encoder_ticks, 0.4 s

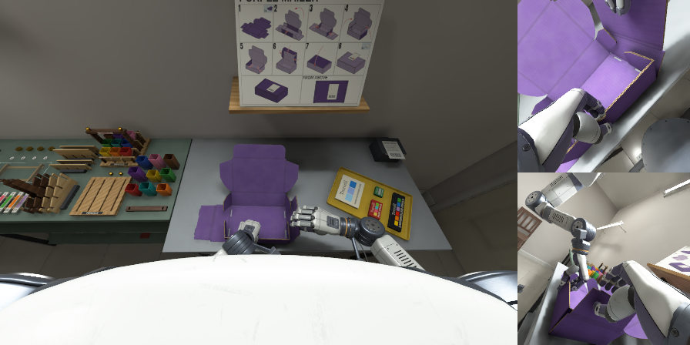R joints -26 39 -10 106 124 -57 -107, 290 -137 929, 17 71 -69, 16 67 73, 32, tips 15 24 124, 21 71 125, 4 71 125, -12 71 122, -28 74 109. L joints -16 14 -47 116 -17 -73 35, 265 22 825, -17 4 -98, -95 25 18, 0, tips 18 -37 124, 22 -50 123, 5 -47 123, -12 -48 122, -27 -50 109. Torso joints 850. Base. Head 0 57. Camera 117 1 1548, 54 0 -84, 0 -100 0
1753,2493,1933,3260,3463,1396,826,32,15,24,124,21,71,125,4,71,125,-12,71,122,-28,74,109,1865,2207,1516,3370,1852,1222,2448,0,18,-37,124,22,-50,123,5,-47,123,-12,-48,122,-27,-50,109,850,0,0,2048,2047,2700

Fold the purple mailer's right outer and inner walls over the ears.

1717,2533,2033,3138,3548,1277,746,32,15,23,124,21,71,125,4,71,125,-12,71,122,-28,73,109,1869,2207,1519,3357,1853,1227,2448,0,19,-66,110,20,-39,118,5,-43,121,-12,-49,122,-28,-51,109,849,0,0,2048,2047,2700
